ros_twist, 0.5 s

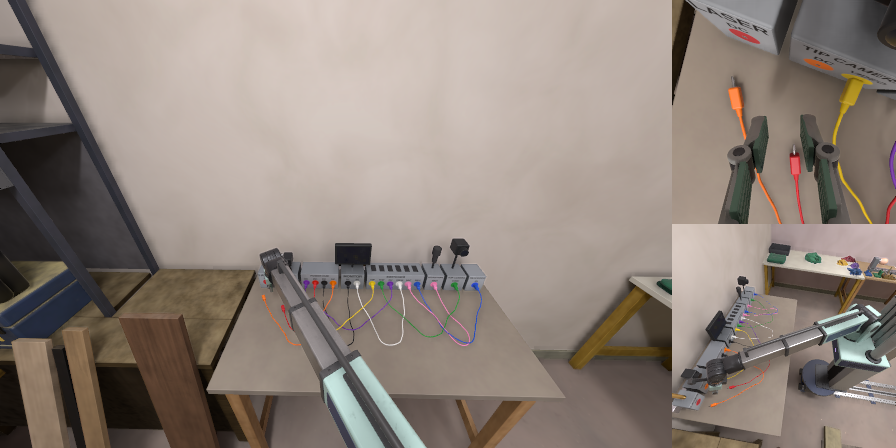R 799 456 921, 30 12 -95, 38 -93 0, 30. Base. Camera 45 172 1691, 86 2 -50, 2 -100 0

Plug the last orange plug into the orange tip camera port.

twist: {linear: {x: -0.014, y: 0.085, z: -0.004}, angular: {x: 0.01, y: 0.02, z: 0.13}}
gripper: {position: 0.030}
cmd_vel: {linear: {x: 0.000, y: 0.000}, angular: {z: 0.000}}
